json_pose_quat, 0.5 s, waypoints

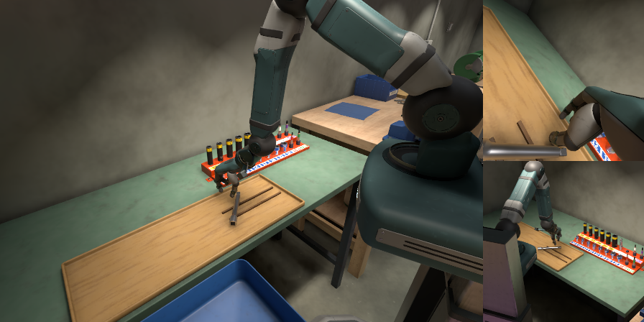R 543 -23 47, 5 0 -100, 100 -8 5, 17, tips 15 24 124, 16 69 126, 6 43 74. Base. Camera 147 557 554, 44 -75 -49, -87 -49 -3
{"arm": {"position": [0.543, -0.023, 0.047], "rotation": [0.018, 0.735, 0.677, 0.018], "gripper": 0.017, "thumb": [0.015, 0.024, 0.124], "index": [0.016, 0.069, 0.126], "middle": [0.006, 0.043, 0.074]}, "base": [0.000, 0.000, 0.000]}

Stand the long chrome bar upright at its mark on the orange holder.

{"arm": {"position": [0.538, -0.028, 0.058], "rotation": [0.051, 0.699, 0.713, -0.007], "gripper": 0.016, "thumb": [0.015, 0.025, 0.124], "index": [0.015, 0.068, 0.126], "middle": [0.006, 0.044, 0.074]}, "base": [0.000, 0.000, 0.001]}
